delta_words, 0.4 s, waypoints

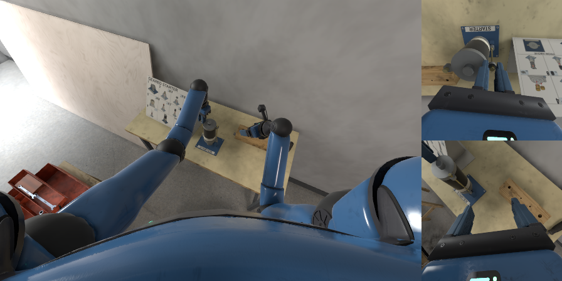R 196 630 442, -27 80 54, 88 -2 47, 80. L -50 681 544, 0 100 0, -78 0 62, 17. Base. Camera 922, 0 86 51, 100 0 0

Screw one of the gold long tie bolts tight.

R right 0 L right 0 ccw 51 B500500500
